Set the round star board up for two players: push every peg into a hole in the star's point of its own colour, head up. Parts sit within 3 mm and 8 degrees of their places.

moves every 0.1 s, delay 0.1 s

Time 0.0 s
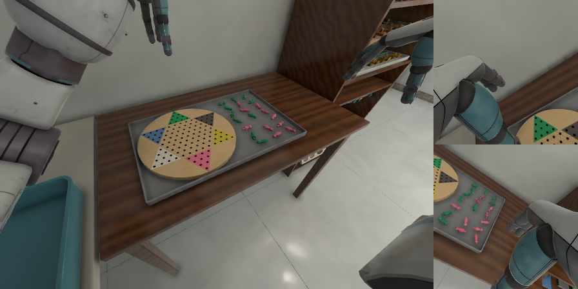C547 R604550350500600501456499590119t521486652i530630654m506630655e658478224 L459536386500600499544499410119t521513652i530370654m506370654e409553297

hold
R500498500 L500498500
R500494500e505503500 L500493500e500493499
R500488499e509502500 L500487499e501488498
R501483499e509496500 L501482499e503484498
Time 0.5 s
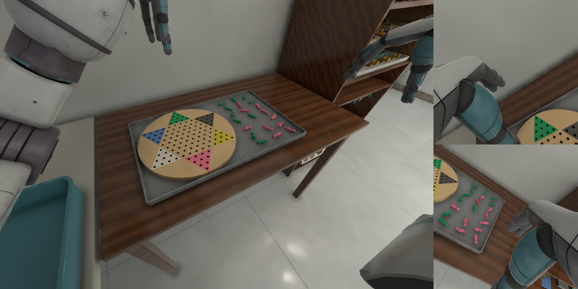C547 R604550351500600501456499590119t521486652i530630654m506630655e659479224 L459536386500600499544499410119t521513652i530370654m506370654e410552297

R500480499e508492501 L501479499e506483498
R500476500e507490501 L500475500e507480499
R500475501e506489501 L500474500e507480499
R500479501e505488501 L500479500e505482499
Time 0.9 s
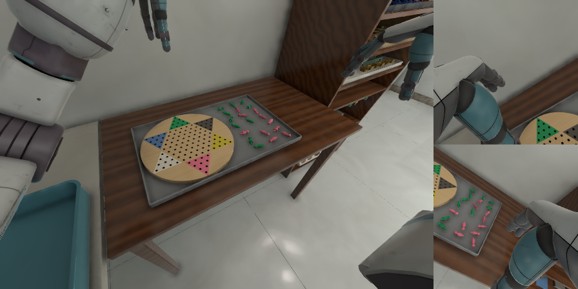C547 R603548353500600501456499590119t521486652i530630654m506630655e661485226 L458534388500600499544499410119t521513652i530370654m506370654e411553298

R500481500e505488500 L500481500e504484498
R500482500501500500500e504487500 L500482500501500501500e504484498
R500480500e504486500 L500480500e504483498
R499479500e504486501 L500479500e505482499
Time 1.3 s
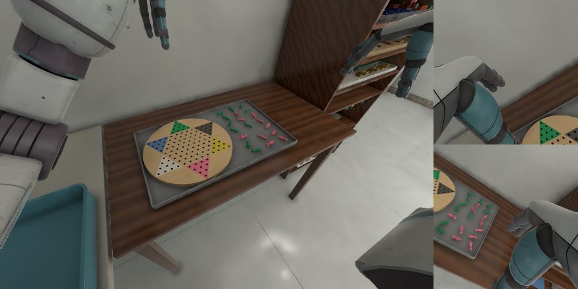C547 R603548354500600501456499590119t521486652i530630654m506630655e663488228 L457534390499600500544500410119t521513652i530370654m506370654e412554300

R499479500e504486502 L500479500e505482499
R500481500e504485502 L500481500e504482498
R501479500e504484501 L500478500e505480498
R500477500e504484501 L500477500e506480499
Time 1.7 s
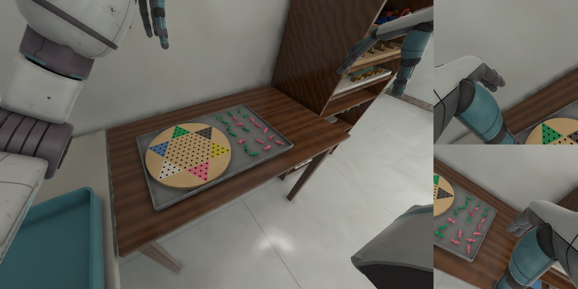C547 R602548356500600501456499590119t521486652i530630654m506630655e663491231 L456534391499600500544500410119t521513652i530370654m506370654e413555301

R500478500e503484501 L500478500e506481499
R500480500e503485502 L500480500e505482498
R500480500e504485502 L500480500e505482498
R500480500e504484501 L500480500e505481498
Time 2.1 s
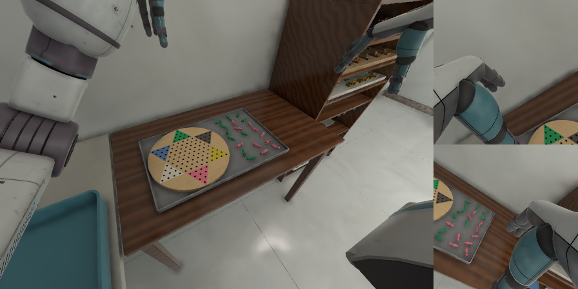C547 R600548358500600502456499590119t521486652i530630654m506630655e664494233 L455533394499600500544500410119t521513652i530370654m506370654e414556303

R500480500e504484501 L500480500e506482498
R500480500e504484502 L500480500e507482498
R500480500e505484502 L501480500e507482497
R500481500e505483503 L500482500e507483496
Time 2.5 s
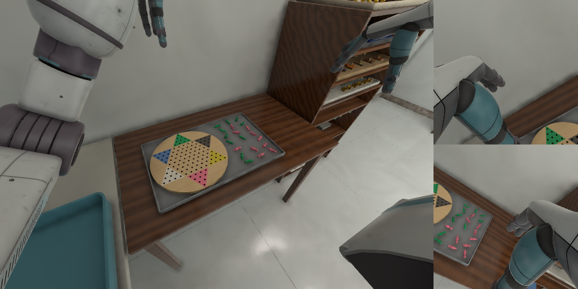C547 R599549361500600502456499590119t521486652i530630654m506630655e664495236 L454534396499600500544500410119t521513652i530370654m506370654e416556304

R500484500e505482503 L500484501e507484495
R500489501e505484504 L499490501e507488494
R499494501499500500500e503490504 L499497501499500500500e508497497
R499500501 L500503501e507503500
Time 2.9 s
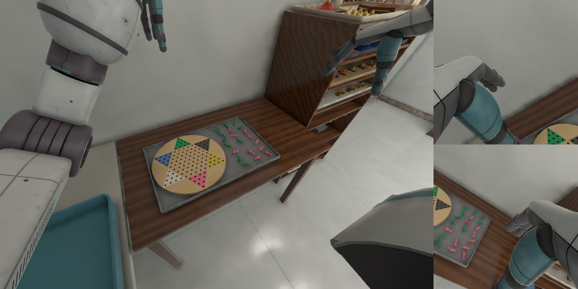C547 R597553365500600501456499590119t521486652i530630654m506630655e665500242 L452539400499600500544500410119t521513652i530370654m506370654e417561306

hold
hold
hold
hold
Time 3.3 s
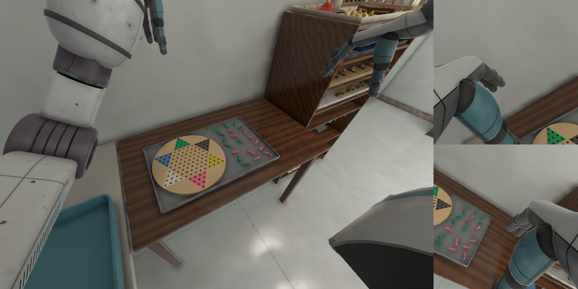C547 R597554365500600500456500590119t521486652i530630654m506630655e665499243 L452540401499600499543499410119t521513652i530370654m506370654e419562306

hold
B498496504
B495490509
B492484515
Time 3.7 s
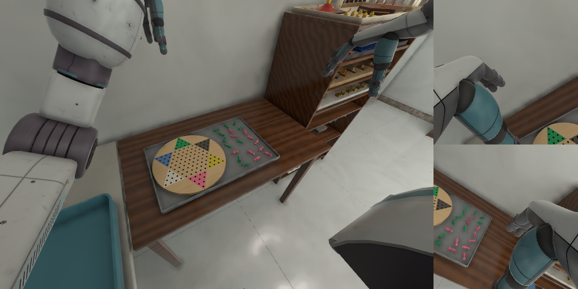C547 R597554365500600501456499590119t521486652i530630654m506630655e665499242 L452540401500600499544500410119t521513652i530370654m506370654e419562306

L503499500500500500500 B489479520
B486474524
B484469528
L501499500 B483466531
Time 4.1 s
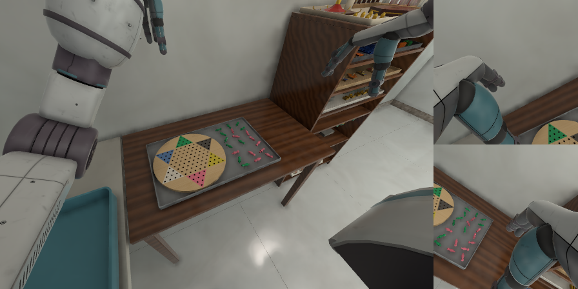C547 R597554365500600501456500590119t521486652i530630654m506630655e663499242 L452540401500600499544499410119t521513652i530370654m506370654e418562307

B482465533
B482464534
B482464534
B483465533
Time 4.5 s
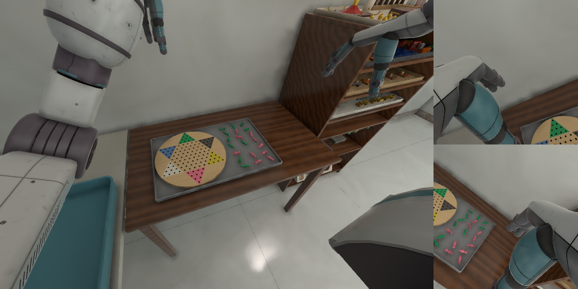C547 R597554365500600501456499590119t521486652i530630654m506630655e663499241 L452540401500600499544500410119t521513652i530370654m506370654e418562307

B484467530
B485471527
B487475524
B490480519
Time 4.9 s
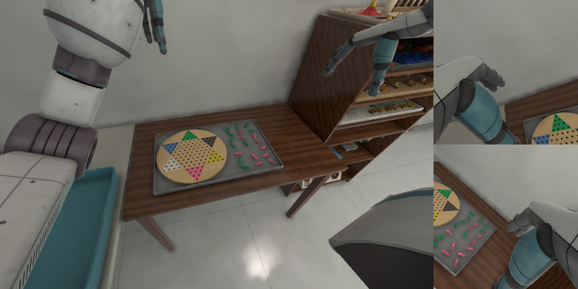C547 R597554365500600500456499590119t521486652i530630654m506630655e664499243 L452540401500600499544500410119t521513652i530370654m506370654e418562306

B493485514
B495491508
hold
hold
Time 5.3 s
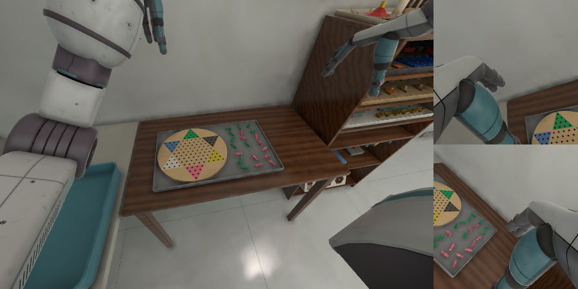C547 R597554365500600500456499590119t521486652i530630654m506630655e664499243 L452540401500600499544500410119t521513652i530370654m506370654e418562306

hold
hold
R501500500
hold
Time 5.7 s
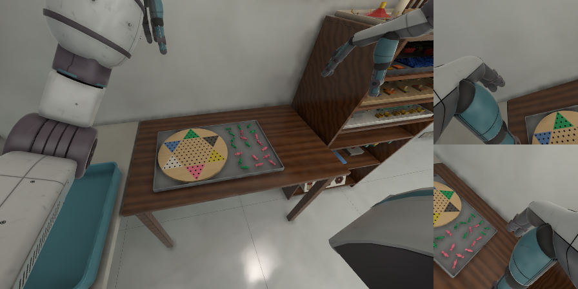C547 R597554365500600501456499590119t521486652i530630654m506630655e665499243 L452540401500600499544500410119t521513652i530370654m506370654e419562306

hold
hold
hold
hold
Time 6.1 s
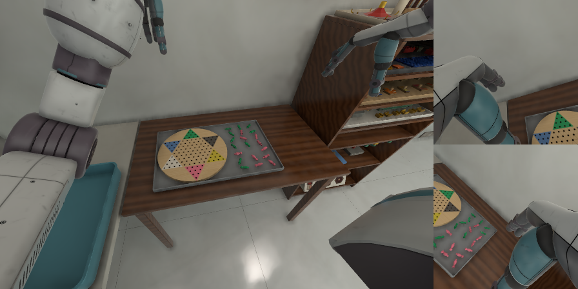C547 R597554365500600501456499590119t521486652i530630654m506630655e664499243 L452540401500600499544500410119t521513652i530370654m506370654e418562306

Ri498500500m500488500
Ri495500500m500458491
Ri493500499m501433464
Ri494500499m503441446
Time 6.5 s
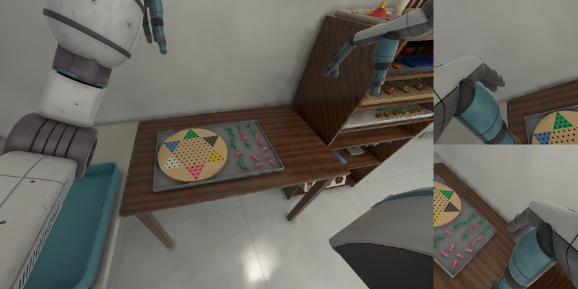C547 R597554365500600501456499590115t521486652i528629654m506614654e665499243 L452540401500600499544500410119t521513652i530370654m506370654e419562306

Rm501468454
Rm500491478
Rm501497491
Rm501500494
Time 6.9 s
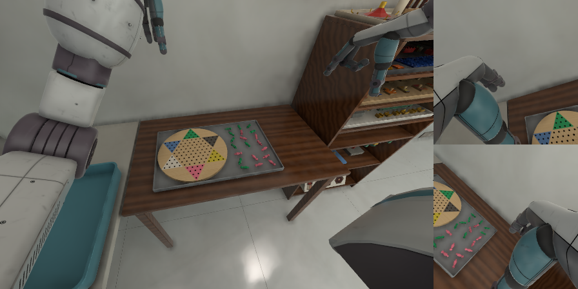C547 R597554365500600501456499590086t521486652i522629653m508555599e665499243 L452540401500600499544500410119t521513652i530370654m506370654e419562306

Rm501500495
hold
R499501502
R498503504500499500500
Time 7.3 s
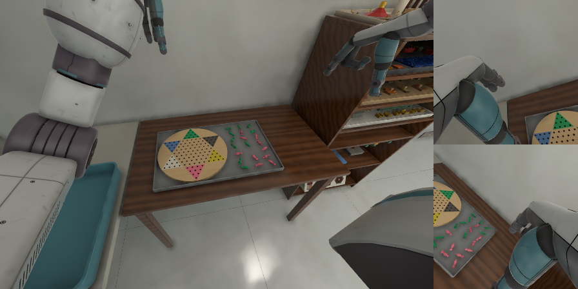C547 R597554365500600501456499590085t521486652i522629653m509554593e665499243 L452540401500600499544500410119t521513652i530370654m506370654e419562306

R496505507500498499500
R495506510500498499500
R493508513500498499500e502508518
R491510516501497499500e502511522
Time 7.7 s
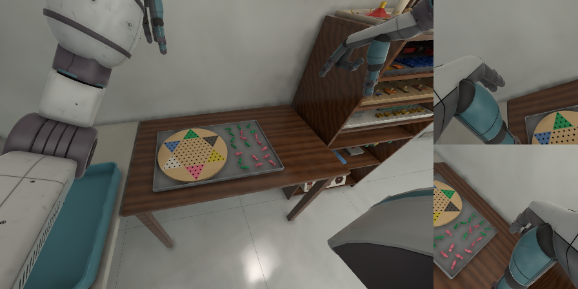C547 R595556369501600500454500589085t521486652i522629653m509554593e665500247 L452540401500600499544500410119t521513652i530370654m506370654e419562306

R489512519501496499500e502513525
R488514520501496499500e501514528
R486516522501496499500e500515530
R484518523501496499500e499518532
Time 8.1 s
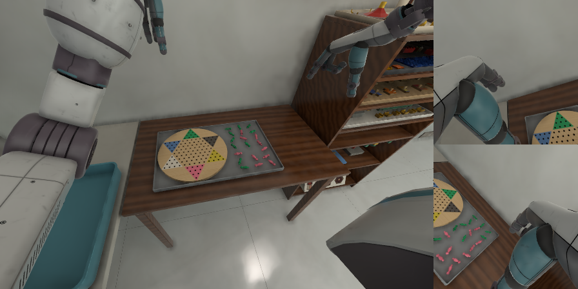C547 R591562377502600501449500586085t521486652i522629653m509554593e666506258 L452540401499600499544500410119t521513652i530370654m506370654e419562306

R482521524501495499500
R480523525501495499500
R479525526501495499500
R477527525501495499500
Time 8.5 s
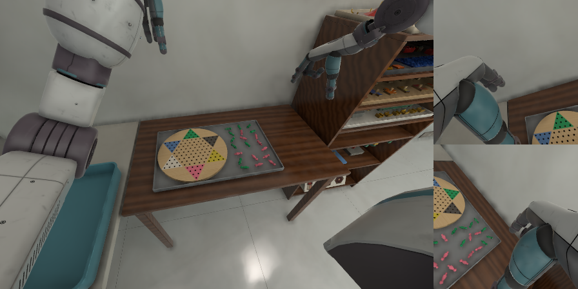C547 R583570388503600502443500582085t521486652i522629653m509554593e665514273 L452540401499600499544500410119t521513652i530370654m506370654e419562306

R476529525501496500500
R475530524501496500500
R474532522501496500500
R473533521501496500500
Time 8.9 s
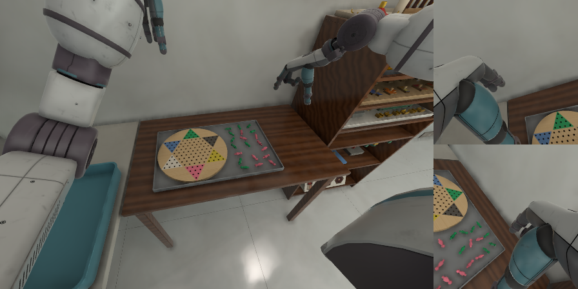C547 R573583398504600503438500578085t521486652i522629653m509554593e661527289 L452540401499600499544500410119t521513652i530370654m506370654e419562306

R472534519501496501500
R472534518501497501500
R473534516500497501500
R473534513500497501500
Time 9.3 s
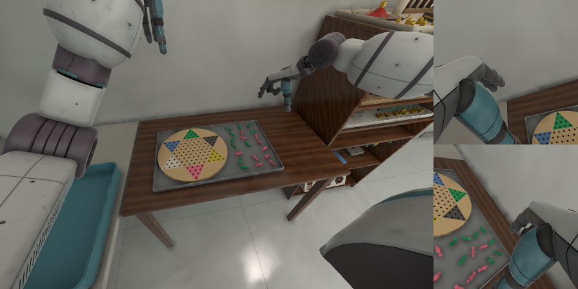C547 R561598407502600503434499575085t521486652i522629653m509554593e656543302 L452540401499600499544500410119t521513652i530370654m506370654e419562306

R474533511e484534519
R476532510501498501500e484535516
R477531508500498501500e484532514
R479528506500499501500e485530511
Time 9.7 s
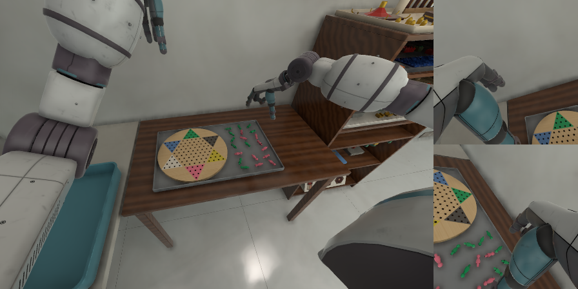C547 R550612412501600502431499572085t521486652i522629653m509554593e649558310 L452540401500600499544500410119t521513652i530370654m506370654e419562306

R480526504500499501500e486527509
R482524503e487524507
R485520503e488521506
R487517502500499501500
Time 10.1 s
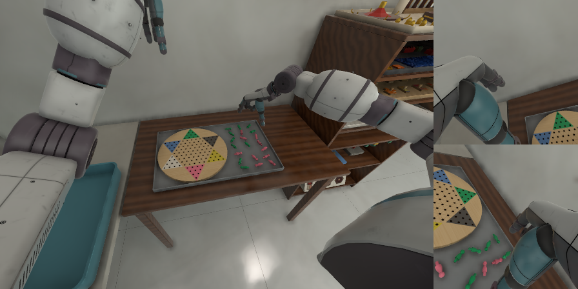C547 R542623414500600502430498572085t521486652i522629653m509554593e642570315 L452540401500600499544500410119t521513652i530370654m506370654e419562306

R490515500
R493509500
R496506500500500500500
hold
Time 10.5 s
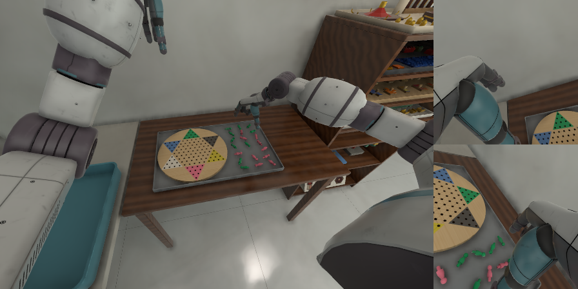C547 R538628414499600501430498571085t521486652i522629653m509554593e639575316 L452540401500600499544500410119t521513652i530370654m506370654e419562306

hold
hold
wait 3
R500502500499503501500t500503501i499490502 L495508495502505503500e483506493
R501504499499507502500t500506501i500487502 L489517488504511506500e465515483
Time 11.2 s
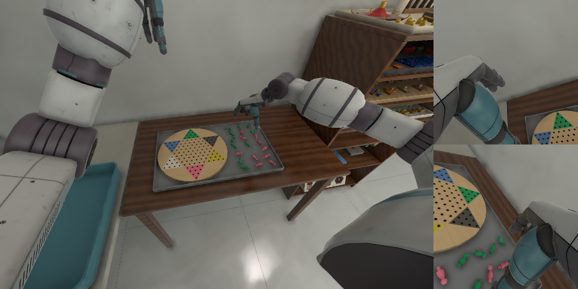C547 R538629414499600501430498571085t521486652i522629653m509554593e639576317 L452540401500600499544500410119t521513652i530370654m506370654e419562306

R502506497499513503500t500509501i500485501 L480531478507519509500e451534470
R503506496499517505500t500510500i500488500 L473540469510526512500
R504511494498519505500t500510500i500489500 L469549464511530514500
R505511495498519505500t500510500i500490497 L469550464511532515500
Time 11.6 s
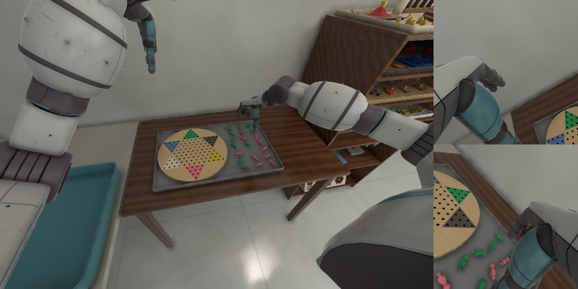C547 R538631413495600500440497580070t522494653i522614654m509554593e641576314 L446549394489599509523511403119t521513652i530370654m506370654e399575294

R506513495499518506500t500511500i501489491 L468550464511532515500
R506513495499518506500t500510500i502490486 L468551464511531515500
R506509494499519506500t500510495i502491484 L467551464511531515500
R506504494499519506500t501511487i502491489 L467551464510531515500
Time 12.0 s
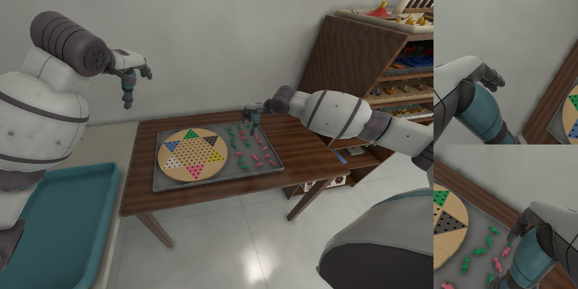C547 R540636411486599500465495594049t522507653i522599648m509554593e644576310 L432570381476591534474527407119t521514652i530370654m506370654e376597264

R505501494500519506500t502510483i502491495 L467550465510531515500e458508409
R505501494500519505500t502509485i502490499 L467549466510530514500e463497413
R506501494500519505500t501509491i501494500 L469544470510528512500e473495426
R506502494500519506500t500510496i500495500 L472540474509525511500e480491440
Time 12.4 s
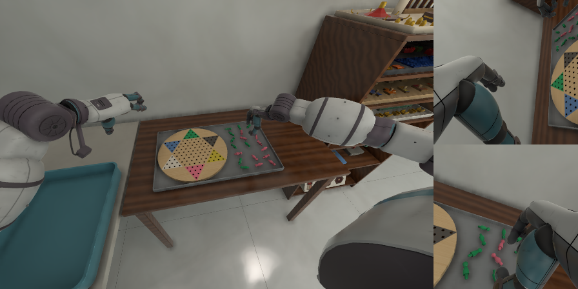C547 R542637409476597506497493600028t524522637i526585635m509554593e646576307 L417593365478576561426528439119t521514652i530370654m506370654e359602227

R506501495501520506500t500509499i500496500 L478531480507519509500
R506501494501521506500t500507500 L484521486505513506500
R506502493501522507500t500502500 L491513493502507503500
R506502493501522507500t500501500
